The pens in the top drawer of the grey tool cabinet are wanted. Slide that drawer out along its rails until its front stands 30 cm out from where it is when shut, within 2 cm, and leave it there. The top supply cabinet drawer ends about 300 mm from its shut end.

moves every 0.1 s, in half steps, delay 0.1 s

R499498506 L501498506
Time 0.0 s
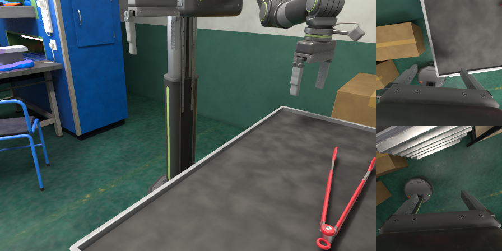C524 R478528428500600500419500441110e447410452 L581553429500600500419500441110e573505502

R499498504
R498498502498498500500
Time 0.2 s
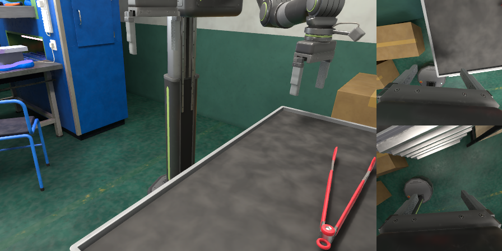C524 R478528428500600500419500441110e447410452 L581553429500600500419500441110e573505502

R496498497496496497500
R497498493494496497500
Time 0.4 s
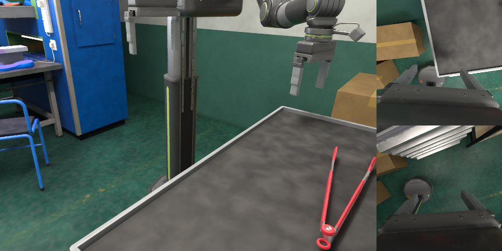C524 R478528428500600499420500440110e447411452 L581553429500600500419500441110e573505502

R496498487492494497500
R496498483491492495500
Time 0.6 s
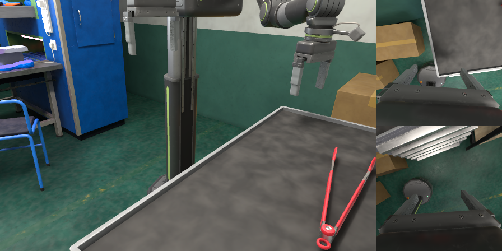C524 R478528426502600497421500439110e445411452 L581553429500600500419500441110e573505502

R497498479489490494500
R498496475485488494500
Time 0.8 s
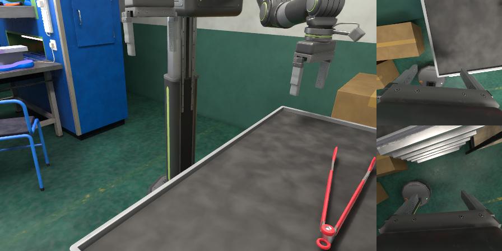C524 R478528424504600495422499437110e442412452 L581553429500600500419500441110e573505502

R496496471483486491500
R497498467481484491500
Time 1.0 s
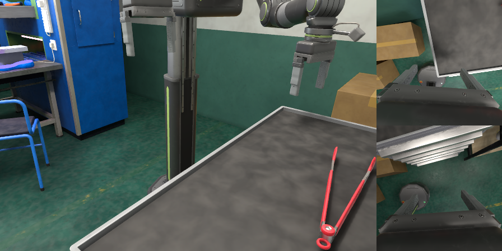C524 R478528420507599488426497433110e439414452 L581553429500600500419500441110e573505502

R497496465479482491500
R497494463477482489500
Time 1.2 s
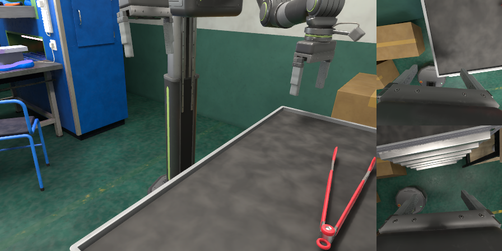C524 R477528417511598483429496429110e434416453 L581553429500600500419500441110e573505502

R498494461475482488500
R498494461475480490500
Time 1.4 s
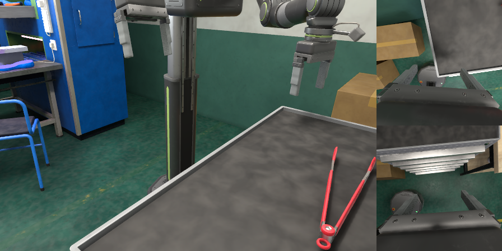C524 R477528411518595474435492424110e428420454 L581553429500600500419500441110e573505502

R498490459473480490500
R500488462469480489500
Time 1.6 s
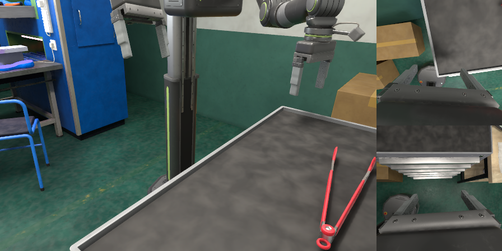C524 R477527406524591467441486420110e424424455 L581553429500600500419500441110e573505502

R499488464467478489500
R497488465467478489500
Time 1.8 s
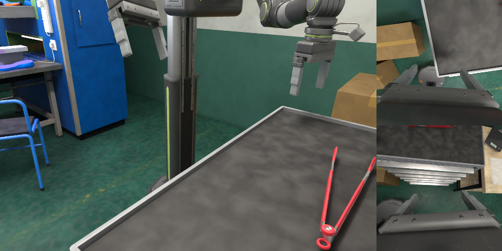C524 R477527401530586459447479418110e418429456 L581553429500600500419500441110e574505502

R497486467467478491500
R496486471465478493500e461554518
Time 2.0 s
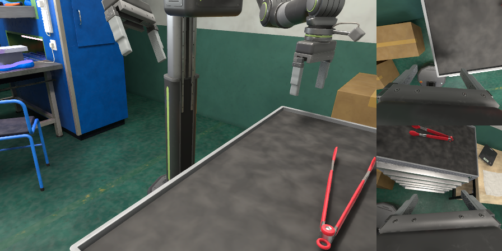C524 R477526396538579451453471417110e412435458 L581553429500600500419500441110e574505502

R497488477465480493500e461562520
R497488481465480493500
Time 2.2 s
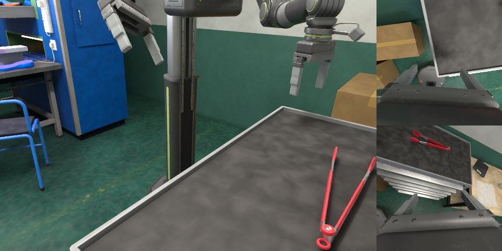C524 R477525393544571445459461417110e407441460 L581553429500600500419500441110e574505502

R496490485464480495500
R494492487465484493500
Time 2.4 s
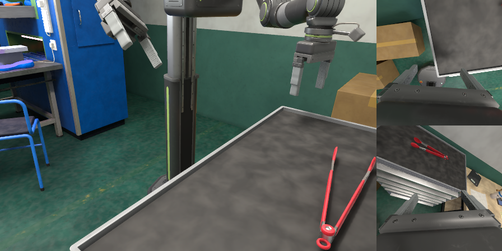C524 R477524390550562440464451420110e403449463 L581553429500600500419500441110e574505502

R492498489468490487500
R489508490474494482500
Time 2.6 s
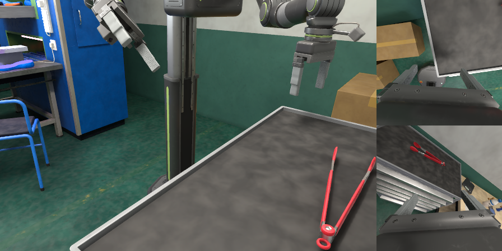C524 R477524388556552435467443425110e399458466 L581553429500600500419500441110e574505502

R489518492481500477500
R488530496488502474500
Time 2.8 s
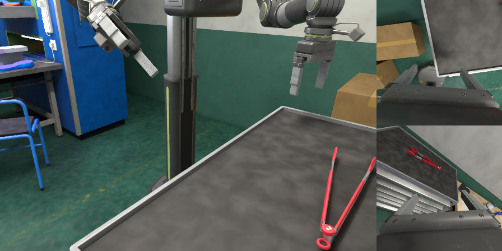C524 R476526386560542432463439430110e396470470 L581553429500600500419500441110e574505502

R493542503494504475500
R499552508500506476500
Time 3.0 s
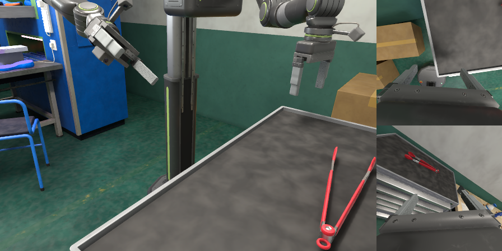C524 R475531385563534430457441432110e395483475 L581553429500600500419500441110e574505502

R503560509511508469500
R505570507527512454500e540606532 Le501490496
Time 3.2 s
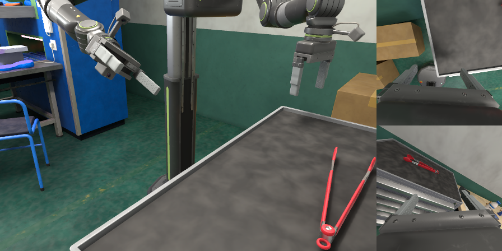C524 R476537385564528429449446433110e397496479 L581553429500600500419500441110e574505502

R507576505544518438500
R513578508556520425500
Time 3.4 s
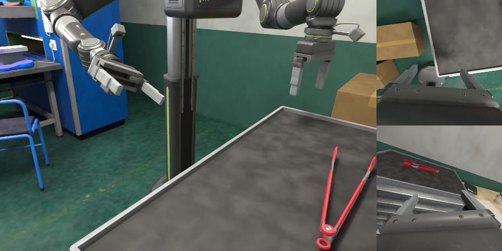C524 R477545385566524429437467430110e401508483 L581552429500600500419500441110e574506502

R519576507561522420500
R525568508561520420500
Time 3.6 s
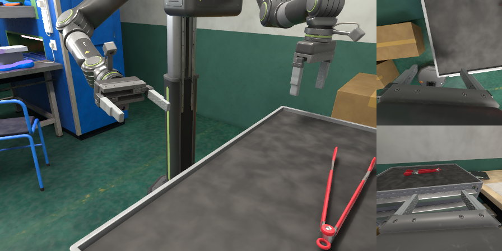C524 R478555386567520428426504432110e407518487 L581553429500600500419500441110e574505502

R530564513556516423500
R536558516551514427500
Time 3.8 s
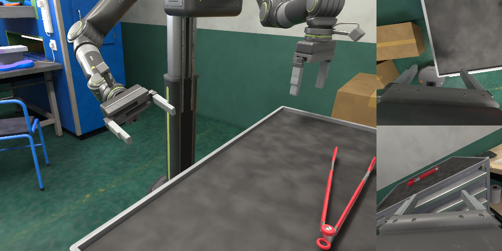C524 R482563386567516428429540443110e414527489 L581553429500600500419500441110e574505502

R540550516549512432500
R542546516544508438500
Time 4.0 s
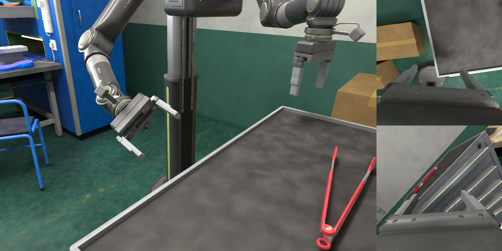C524 R486569388567511427441568457110e421533491 L581553429500600500419500441110e574505502

R542540518539506443500
R542534518534506448500 L499498504
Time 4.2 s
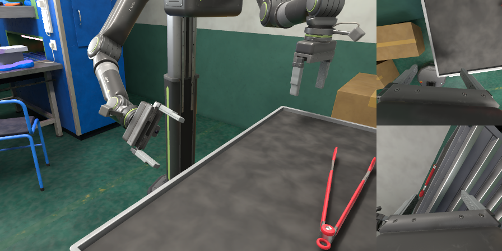C524 R489573389567508427454583467110e427538492 L581553429500600500419500441110e574505502

R538530518531506456500
R534524517526504463500
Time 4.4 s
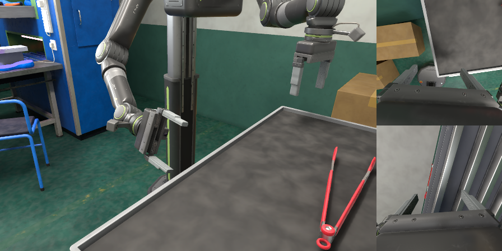C524 R495578391567504426475595483110e433542493 L581553429500600500419500441110e574505502

R528518514521502469500
R523512511516502476500
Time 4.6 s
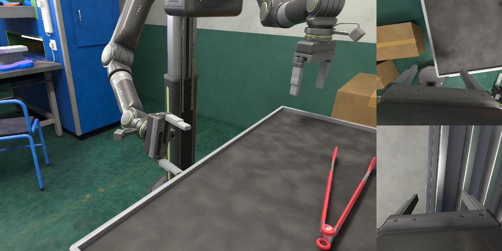C524 R499581393566502425488599493110e437544494 L581553429500600500419500441110e574505502

R517508511511502483500
R511504508506500489500
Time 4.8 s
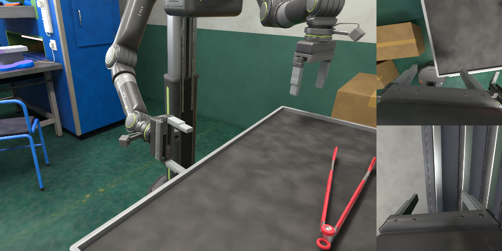C524 R501582393566501425497600498110e440545495 L581553429500600500419500441110e574505502

R503500505
hold
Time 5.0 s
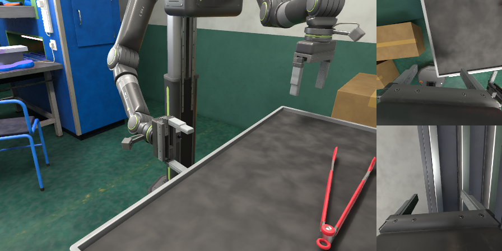C524 R502583394566499425500600500110e442546495 L581553429500600500419500441110e574505502

hold
hold
hold
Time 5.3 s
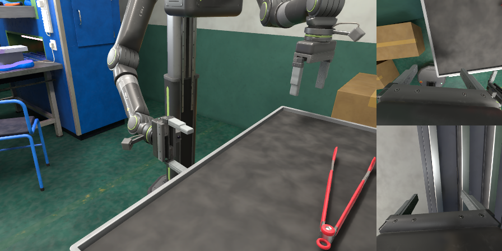C524 R502583394566500425500600500110e442546495 L581553429500600500419500441110e574505502

hold
R501496504
hold
R501496504
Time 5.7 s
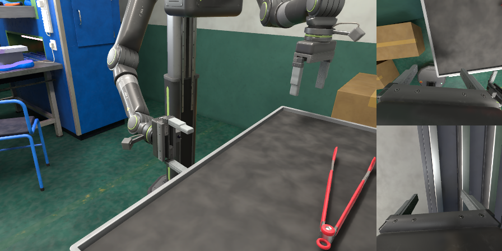C524 R502583394566500425500600500110e442546495 L581553429500600500419500441110e574505502

hold
hold
R511496492500500500460 L505498505
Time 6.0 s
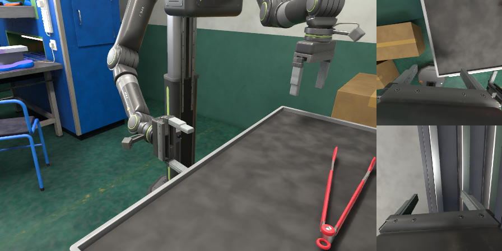C524 R502582394566500425500600500110e442546495 L581553429500600500419500441110e574505502

R524496477502500500460 L509498505
R538496461502500500460 L517498507
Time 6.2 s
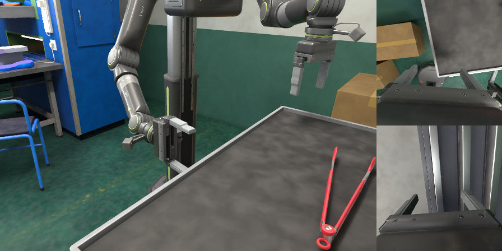C524 R503582393566500425500600500110e442546494 L581553429500600500419500441110e574505502

R546498452 L523498508
R543498454 L525498508
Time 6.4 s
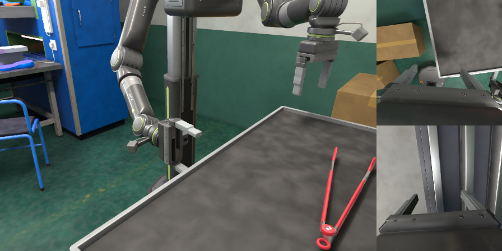C524 R508582388566500425500600501105e446546490 L583553429500600500419500441110e575505502

R534496465500502500469 L521498509
R521496479 L515498508
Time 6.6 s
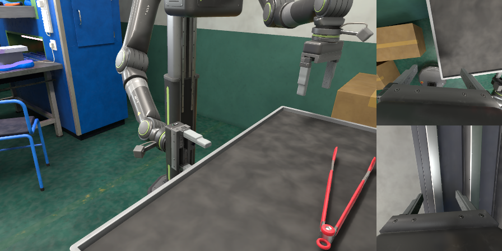C524 R513582382566500425500600501076e451546485 L586553429500600500419500441110e576505502

R512496488 L511496508
hold
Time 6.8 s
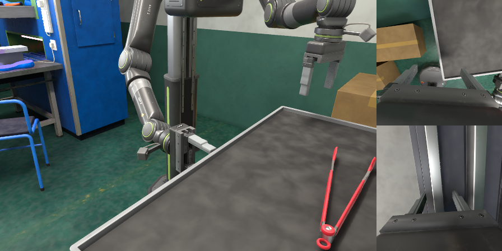C524 R514582380565500424500600501066e454546482 L588553430500600500419500441110e577505503

R502496500
hold
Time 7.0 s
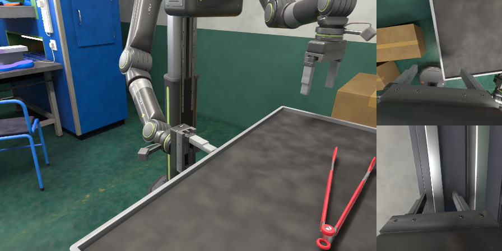C524 R515582379565500424500600501066e455546481 L588553430500600500419500441110e578505503

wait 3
L501498508
L500496510
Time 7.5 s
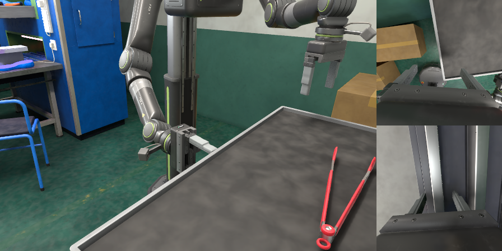C524 R515582379565500424500600501066e455546481 L588553430500600500419500441110e578505503

hold
hold
